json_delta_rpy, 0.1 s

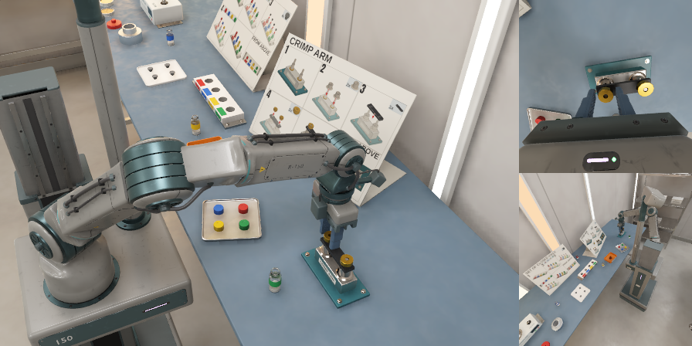R 267 504 92, -1 0 -100, 100 -7 -1, 36. Base. Camera 903 47 929, -69 32 -65, 41 91 0

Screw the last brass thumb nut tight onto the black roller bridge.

{"arm": {"grip": 0.00}}
